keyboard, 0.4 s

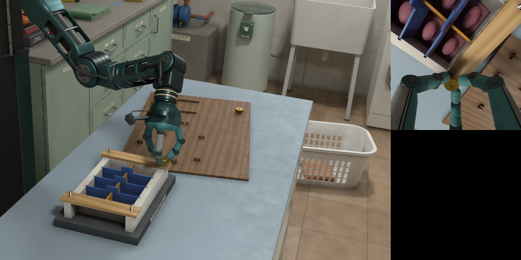R -38 711 1291, -1 100 0, 11 0 99, 21, tips 0 -21 149, 11 6 146, -19 11 150. Base. Camera 800, 3 44 90, 100 -8 0

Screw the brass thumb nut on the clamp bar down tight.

> d5 f1 s4 q32 z2 thumb 0 -5 3 index 6 3 5 middle -6 4 4
